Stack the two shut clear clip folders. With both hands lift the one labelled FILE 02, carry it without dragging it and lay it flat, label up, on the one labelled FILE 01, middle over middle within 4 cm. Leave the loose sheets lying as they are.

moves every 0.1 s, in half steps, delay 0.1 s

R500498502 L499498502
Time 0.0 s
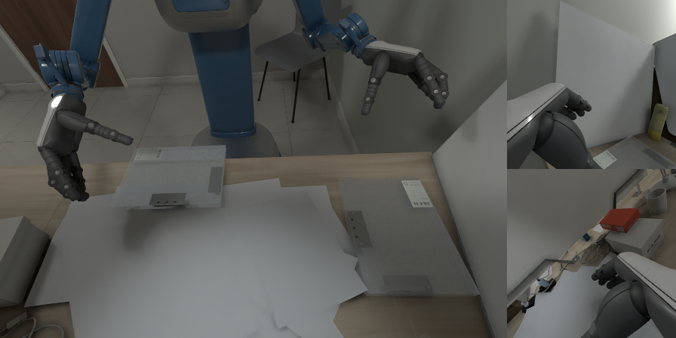C550 R407606344577544453438532428136t521485675i530648677m506649678r482650673l460647646e325618481 L591601388497557418412537529136t521515675i530352677m506351678r482350673l460353646e564621552

R500498500500498502500t500503501i500497501m500496500r500496500l500497501 L490502502498504499500t500497501i500503501m500504500r500504500l500503501
R500500498499496506500t500507501i500493501m500493500r500493500l500495503 L478508503497512497500t500493501i500507501m500507500r500507500l500505503
R499504496500492510500t500510501i500490501m500490500r500491500l500493504 L464516504494522493500t500490501i500510501m500510500r500510500l500507504
R503508495501490512500t500510500i500490500m500490500r500490500 L452522507491530490500t500490500i500510500m500510500r500510500
R503508493501488514500t500510500i500491500m500490500r500490500l501494503 L447528508491534488500t500490500i500509500m500510500r500510500l501506503
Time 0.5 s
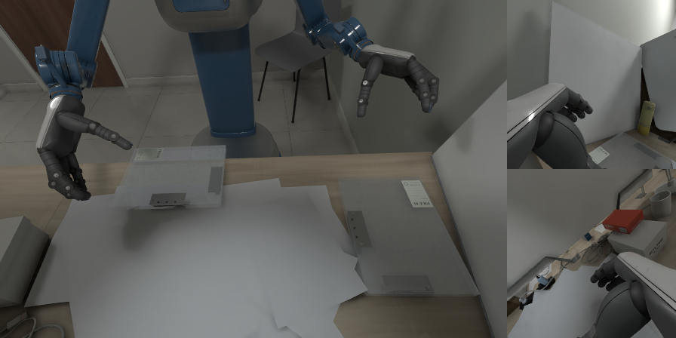C550 R407607343576549458440529425121t521495677i530637678m506638678r482639673l460640650e323616478 L583605389488555417419542540120t522504677i530363678m506362678r482361673l460360650e566617559

R502508491502488516500t500510500i500491500m500490500r500490500l501494503 L447530508491536486500t500490500i500509500m500510500r500510500l501506503
R500508492502488518500t500510500i500490500m500489500r500490500l500492503 L448532508491538488500t500490500i500510500m500511500r500510500l500508503
R503508493502488516500t500510500i500490500m500489500r500489500l500492503 L447536508491538488500t500490500i500510500m500511500r500511500l500508503
R502508491500488516500t500511500i500490500m500489500r500489500l500493502 L443536509491536488500t500489500i500510500m500511500r500511500l500507502
R502508491500486516500t500511500i500490500m500490500r500489500l500492501 L439534512489534488500t500489500i500510500m500510500r500511500l500508501
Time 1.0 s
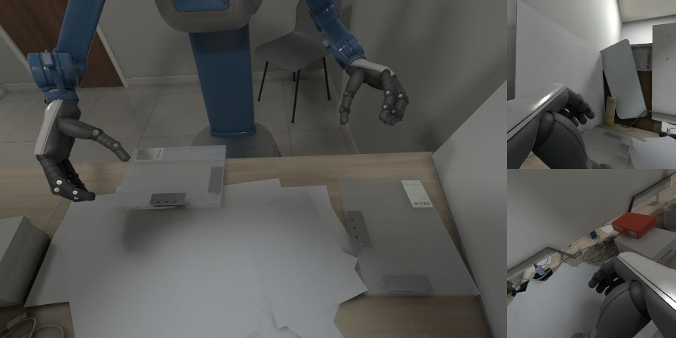C550 R408611341572561467445521419087t521512677i530621678m506621678r482621673l461628654e319610471 L568614390468551420442556559087t522488677i530379678m506380678r482379673l461372654e574607567

R503508493502486516500t500510500i500489500m500490500r500490500l500491501 L436534515487534489500t500490500i500511500m500510500r500510500l500509501
R501508494502488516500t500510500i500489500m500490500r500490500l500491500 L434534517487532489500t500490500i500511500m500510500r500510500l500509500
R501506494502488516500t500509500i500489500m500489500r500490500l500491500 L430534518486530491500t500491500i500511500m500511500r500510500l500509500
R503510493502488516500t500509500i500490500m500489500r500489500l500490500 L428530519482528492500t500491500i500506500m500510500r500510500l500510500
R502508491500488516500t500509500m500494500r500495500l500490500 L427528521480524492500t500492500i500506500m500505500r500505500l500510500e466528496
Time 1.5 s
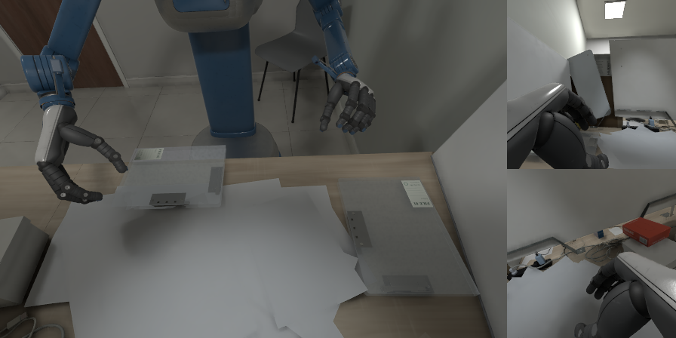C550 R408614339566571476453515413054t521527677i530603678m506603678r482604673l461612655e317605464 L549622395452545425465569563055t522472677i530396678m506397678r482396673l461388655e575606568

R503508493502486516500t500508500i500494500m500495500r500495500l500490500 L425526522480518492500t500498500m500503500r500503500l500505500e448536498
R500506492501486514500t500503500m500496500r500496500l500495500 L425526524478514493500t500497500l500505500e434538499
R502508491501488514500t500499500i500498500m500499500l500496500 L425524524476510495500t500496499i500503499m500503499
R503508493500488516500t500504499i500497499m500498499 L425524524479506497500t500499500i500501500m500501500l500501500
R503508493500486516500t500501500i500500499m500499500 L427524523479502497500t499500500l500501500
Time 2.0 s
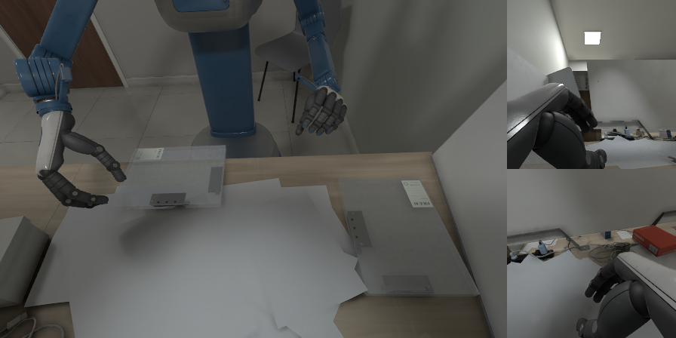C550 R408618337557581485462510408042t521534676i530597678m506598678r482598673l461601655e317601457 L530629401447533422476583551044t522466676i530401678m506401677r482399673l461396655e555616569

R503508493502486516500t500502500i500499500 L427526523480498494500t500501500i500499500
R503508493502488516500t500505499i500497500m500499500 L427524523483494496500e411522505
R502508491502488516500t501510498i500495499m500497499 L427526523485492495500e430512506
R503508493502486516500t500499500i500502500m500501500 L428528525486490495500e445504509
R504506493501486514500m500501500 L428530525488488494500l500499500e451500509
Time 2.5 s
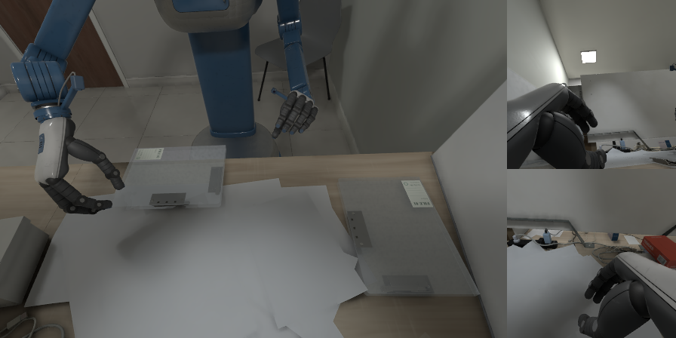C550 R408621335546588493472507404031t522541675i530593677m506596677r482598673l461601655e317597450 L511635406454522414477591535046t521467676i530400678m506400678r482399673l461397655e532620572

R504508493501488514500 L426528526490488492500e457498510
R504508493500488516500 L426528526494488491500e465496508
R503510493500486516500 L426526526494490491500e471496509
R504508493502486516500 L426524526494492491500e479498505
R504510493502488516500 L425520524493492489500e486500501
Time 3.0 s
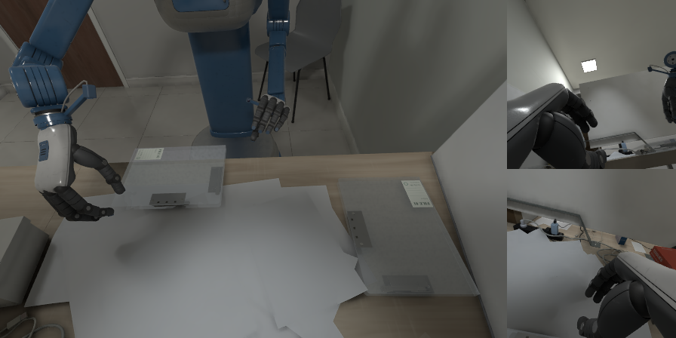C550 R408625333534594499484505401039t521536676i530597678m506597677r482598673l461601655e319594444 L492643413467518408481595526046t521467676i530400678m506400678r482399673l461396655e521619575

R504510493502488516500 L425518522493492489500e495504497
R503512495501486514500 L425514520493494489500e500508490
R503512495501486514500 L424512516491496490500e506512482
R503514495502486516500 L425510512489498488500e510518473
R505516497502486516500 L425510505489498488500e510524465
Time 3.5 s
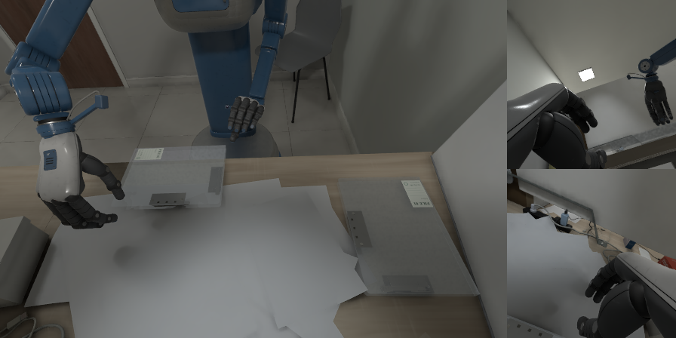C550 R408629331520598505496506400039t521536676i530597678m506597677r482598673l461601655e322591438 L472646417476514404489598517046t521467676i530400678m506400678r482399673l461396655e518621573

R505518497502488516500 L424508499489498490500e508528457
R503520497502488516500 L422506492489496490500e505530450
R504522499502486516500 L421506486491496490500e499532443
R502524501501486514500 L428508480494494491500e496532441
R502520501501490512500 L437510478496494493500e496530441
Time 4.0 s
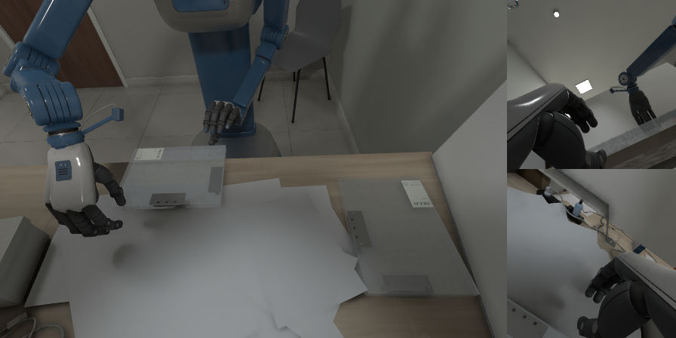C550 R408635330505600509507508401039t521536676i530597678m506597677r482598673l461601655e325590434 L452649414483507402497600508046t521467676i530400678m506400678r482399673l461396655e517628560

R502518501500492508500 L450508479498496492500e500526449
R505512503499494506500 L463506484501496494500e504520458
R503506503 L480504492e506512472
R503500503500498502500 L493500497
hold
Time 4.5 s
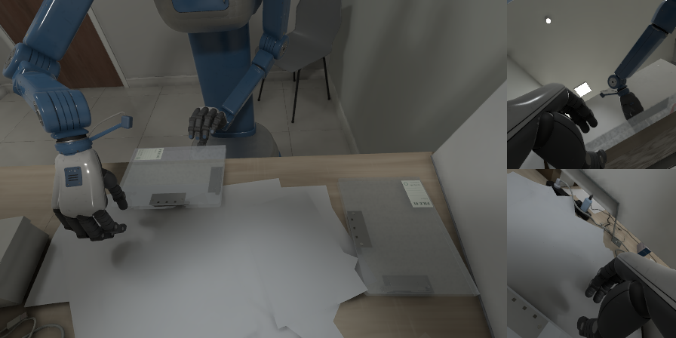C550 R407639330499600509511509401039t521536676i530597678m506597677r482598673l461601655e326590433 L444651410487507401501600507046t521467676i530400678m506400678r482399673l461396655e517632551

hold
hold
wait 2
R502494501 L503498503
hold
hold
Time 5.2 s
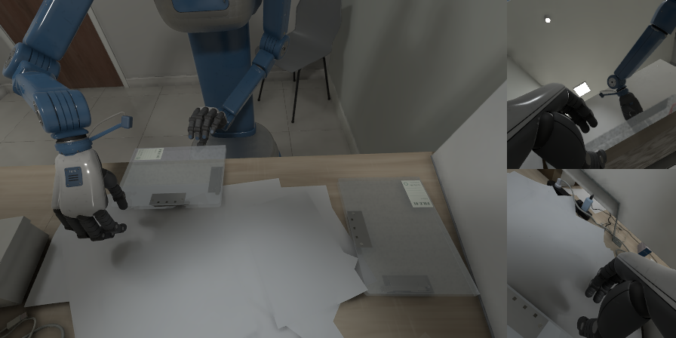C550 R408638330499600509512509401039t521536676i530597678m506597677r482598673l461601655e326590433 L444650411487507401501600507046t521467676i530400678m506400678r482399673l461396655e517632552

hold
L502496491
R501502504 L501496479t500499500i500501500m500502500r500502500l500502500
R500510502 L502496465t500496500i500504500m500505500r500505500l500505500
R500516502 L500496457i500504500m500504500r500505500
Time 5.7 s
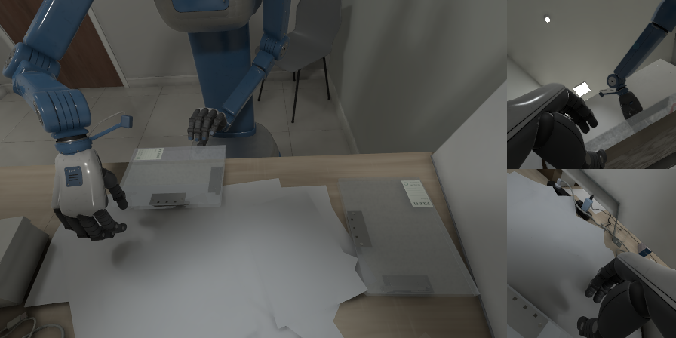C550 R407639330499600509512509401039t521536676i530597678m506597677r482598673l461601655e326590433 L444650406487507401501600507042t522466676i530402678m506403678r482401673l461398655e517633549

R500518502 L501496461t500497500i500503500
R500516502 L502498473t500496500i500502500m500501500
R500508502 L502500489t500501500i500501500
Lt499500500
L502498501
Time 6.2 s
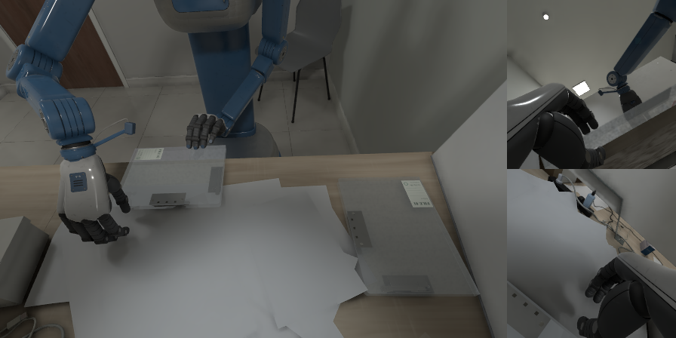C550 R407643330499600509512509401039t521536676i530597678m506597677r482598673l461601655e326591434 L444650400487507401501600507037t522463676i530405678m506405678r482404673l461401655e515635544

Lt500499500
R502500501
R502504501 L500498502
R502506501
R500508502
R500508502
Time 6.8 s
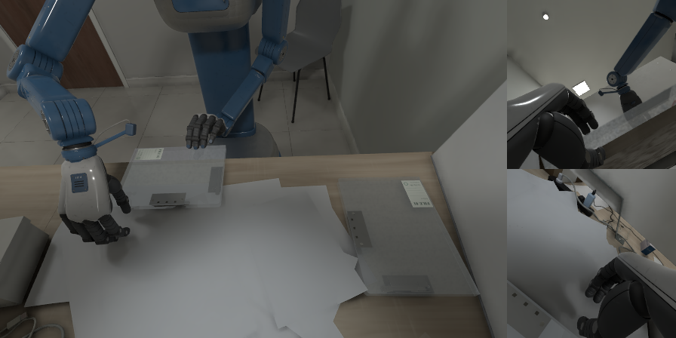C550 R407644330499600509512509401039t521536676i530597678m506597677r482598673l461601655e326592435 L444650400487507401501600507036t521462676i530405678m506405678r482404673l461401655e515635544

R503510503
R502510501
R502510501
R500508502
R501510504
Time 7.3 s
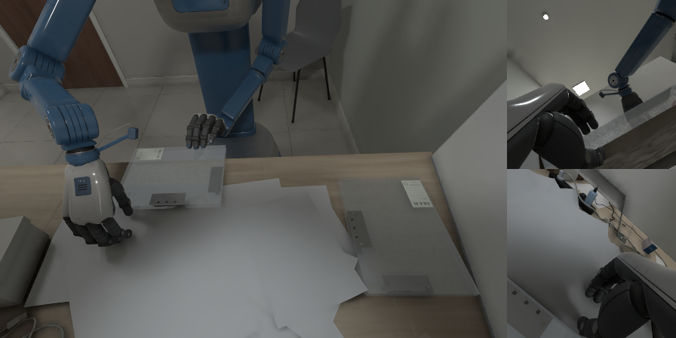C550 R407647330499600509512509401039t521536676i529596678m506597677r482598673l461601655e327593435 L444650400487507401501600507036t521462676i530405678m506405678r482404673l461401655e515635544

R500498502
hold
R500498502
hold
hold
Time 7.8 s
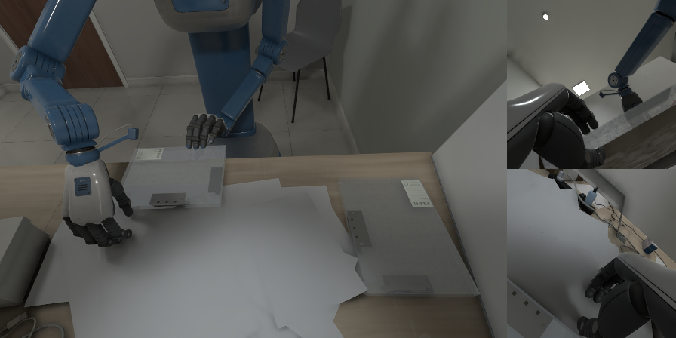C550 R407647330499600509512509401039t521536676i530597678m506597677r482598673l461601655e327593435 L444650400487507401501600507036t521462676i530405678m506405678r482404673l461401655e515635544

Ri501501501
Rt500497501i501504501m500503501r500502500l500502500 Lt500499500i500501500m500502500r500502500l500502500
R501504506498502500500 Lt500496500i500504500m500505500r500505500l500505500
R502510508t500498500i500505500m500502500r500502500 L502500501i500504500l500505500
R502510508 Lt500496500i500504500m500505500r500505500l500506500
Ri500505501m500501500r500501500l500501500 Lt500497500i500504500m500505500r500505500l500506500
R502508508t500497500i500507501m500504500r500503500l500503500 Lt500497500i500504500m500505500r500505500l501506500
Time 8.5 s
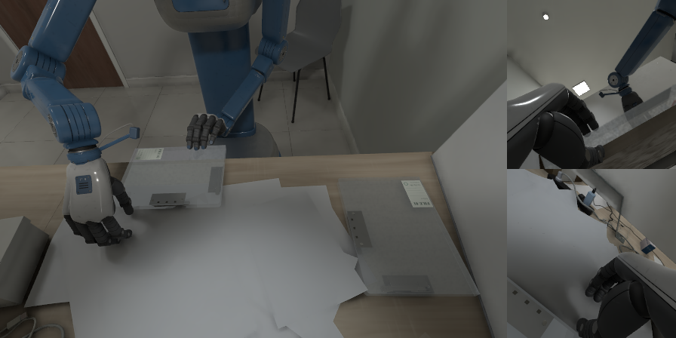C550 R407647331499600507511507401044t521533677i530599677m506599678r482600673l461603655e326594436 L444650400487507401501600507026t522458676i530410678m506411678r482410673l460408655e515635544

R500508510500500502500t500498500 L501498504t500497500i500505500m500505500r500505500l501506500
R501508512t500495500i500511501m500507500r500504500l500504500 L500498508t500497500i500505500m499500500r500505500l500506500
R501508512t500496501i500508501m500504501r500501500l500502500 L499500513t500496500i500505500m500499499r500505500l500505500
R500508510502500500500t501492500i500511500m500506500r500504500l500504500 L499500515t500496500i501500500r500500499l500505500
R500508510t501494500i500509500m500503500r500502500l500502500 L499500515t500501500i500502500m500501500r500502499l500501500
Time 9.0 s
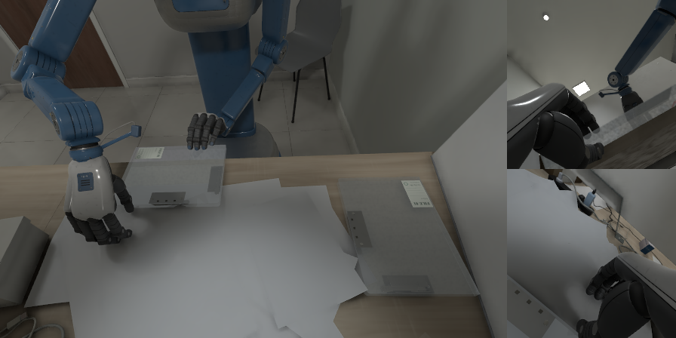C550 R407647333499600506511506401053t521530677i530604678m506606678r482604673l461607655e325594438 L444650402487507401501600507017t522453677i530415679m506414678r482416673l461417655e515634546

R501508512t501491500i500512500m500506500r500505500l500505500 L499500515t500491497i500507497m500504499r500503499
R501508512500500502500i500510501m500504501r500502500l500503500 L499500515t501481494i499512496m500506498
R500508510t501490500i500512501m500506501r500505500l500505500 L499500515t502475492i499515495m500507498r501504498l501501499
R500508510m500504501r500503500 L499500515t502477492m500506498r501505498l501502499
R498508511t500486500i501514500m500507500r500506500l501505500 L500500516t502477492i499516495m501507498
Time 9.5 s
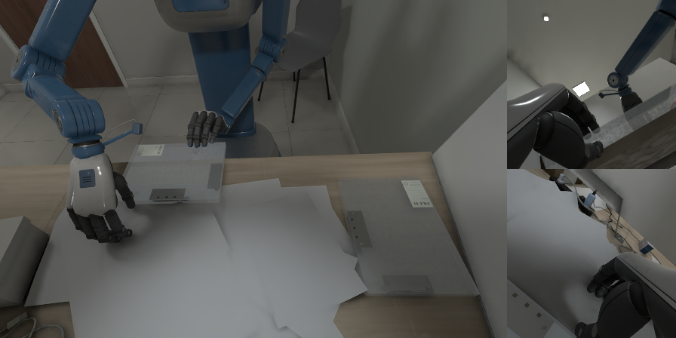C550 R407647334499600505511505401065t522525676i529611678m506612678r482611673l460614655e324594439 L443650405487507401501600507014t522451676i530416678m505415678r482416673l461418655e516633548

R499508513502500500500t500488501i501512501m500504501r500502500l501502500 L502500516m501507497r500504499l500501500
R499508513t500484500i501515500m500507501r500504500l500504500 L502500518
R500508510t500488500m499503501r500502500l500502500 L499498515
R500510510t500485499i500512499m499505500r500505500l500505500 L497498513
R499508513t499485499r500504500 L499500513
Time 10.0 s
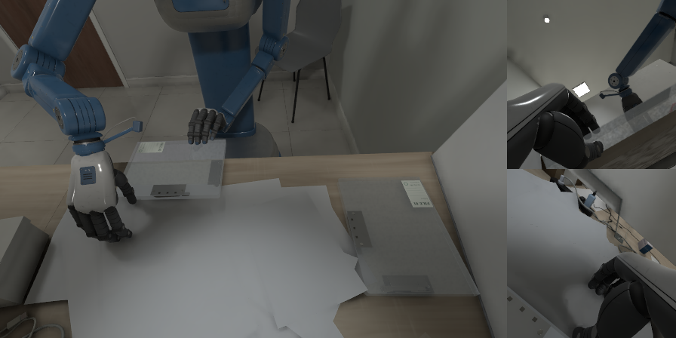C550 R407647336500600504511504401082t523517677i530623678m505618678r482616673l461620655e323595441 L443650408487507401502600507014t522451676i530417678m506416677r482416673l461418655e516632550

R499508515t498482499i500509499m500509500r500507500l501501501 L499500515
R501508514502500500500t498483499i500506500m500508501r500504500l500502500 L499498515
R501508514t499481499i500507500m501511501r500506500l501502500 L499498515e507500503
R501508514t499481498m501511501r500505500l500504499 L499498515e512500497
R501508514t500481498i500506500m501513501r500506500l500505499 L499498513e508500498
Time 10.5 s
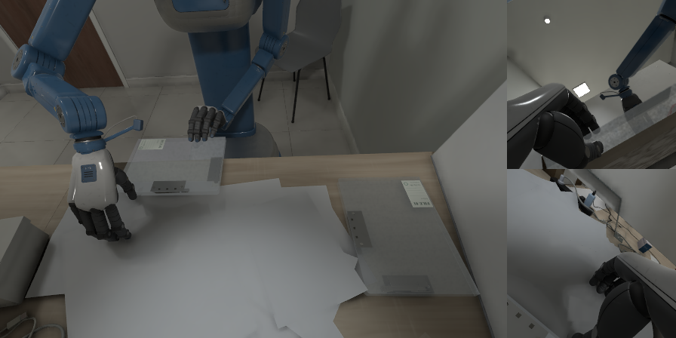C550 R406647338500600503511503401101t520506677i530632678m506625677r482625673l461625655e321595442 L443650412486507401501600507013t522451676i530417678m506416677r482416673l461418655e518632552

R503508512502500500500t501483498i500505500m500514501r500506500l499508497 L500498510e502500501
R503508512t503487498i500499500m500513500 L500500510r501505498e506502499
R503508512t504488498m500514500r500505500l500506498 L498500511e507502496
R503506512t504490498l500502499 L498500511
R501506514t504488498i500502501m500512501r500505500l500504499 L500500510
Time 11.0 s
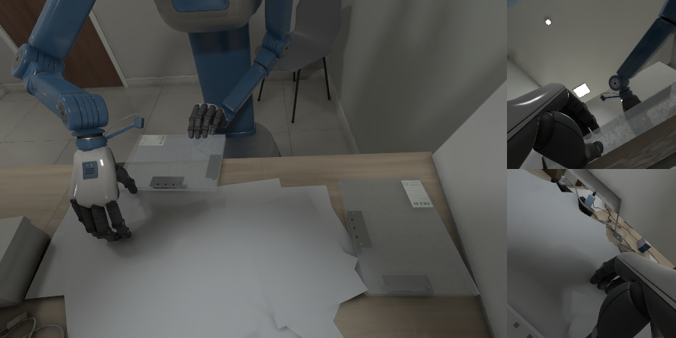C550 R406647339500600503511503401120t520495676i530635678m506637677r482633673l461635652e321595444 L442650415486507401501600507013t522451676i530417678m506416677r482416673l461418655e521632553

R501508514 L501498512
R501508514t503487497i500503500m500508500r500504500l500504498 L501498512
R501508514t503488498i500502500m500507500r500503500 L499498513e506500499
R503508512t503493499m500503501l500501500 L498498511e509502494
R504506509t503496499m500500501l501499501
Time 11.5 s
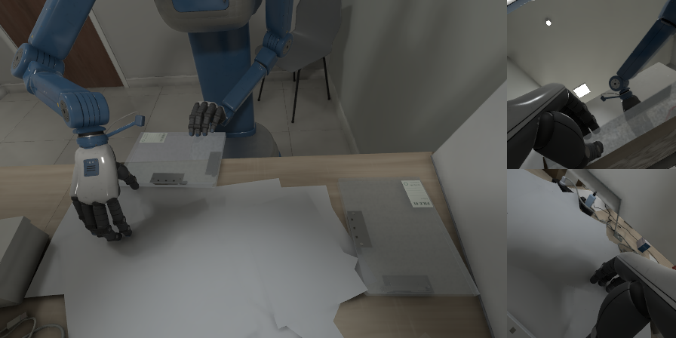C550 R406648342500600502511502401135t521487675i530639678m506647677r482639673l460639650e319595445 L442650419486507401501600507014t522452676i530417678m506416677r482416673l461418655e523631554

Rt503499500m500498501l500501500
Rt502499500m500496501 L501498498
R503506505504500501500t501500500m500494501
Rt501501500m500492501
Rt500501500m500491501
